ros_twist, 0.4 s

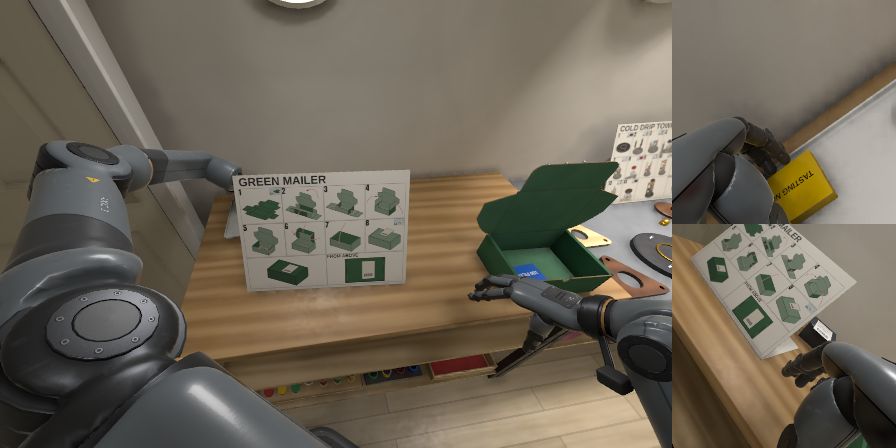R 468 -137 926, 5 13 -99, 50 85 14, 96, tips 17 -13 122, 29 106 123, 6 107 125, -18 108 121. L 584 632 826, 3 1 -100, -77 -63 -3, 66, tips 17 -5 124, 27 -88 125, 6 -88 125, -16 -88 121. Base. Head 29 45. Camera 122 39 1402, 62 34 -70, 48 -88 0

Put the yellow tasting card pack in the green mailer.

right_twist: {linear: {x: 0.000, y: 0.000, z: 0.000}, angular: {x: 0.00, y: 0.00, z: 0.00}}
right_gripper: {position: 0.096}
right_thumb: {thumb_x: 0.000, thumb_y: 0.000, thumb_z: 0.000}
right_index: {index_x: 0.000, index_y: 0.000, index_z: 0.000}
right_middle: {middle_x: 0.000, middle_y: 0.000, middle_z: 0.000}
right_ring: {ring_x: 0.000, ring_y: 0.000, ring_z: 0.000}
left_twist: {linear: {x: -0.021, y: -0.017, z: -0.017}, angular: {x: 0.00, y: 0.00, z: 0.00}}
left_gripper: {position: 0.066}
left_thumb: {thumb_x: 0.000, thumb_y: 0.000, thumb_z: 0.000}
left_index: {index_x: 0.000, index_y: 0.000, index_z: 0.000}
left_middle: {middle_x: 0.000, middle_y: 0.000, middle_z: 0.000}
left_ring: {ring_x: 0.000, ring_y: 0.000, ring_z: 0.000}
cmd_vel: {linear: {x: 0.000, y: 0.000}, angular: {z: 0.000}}
head: {pan: 0.00, tilt: 0.00}
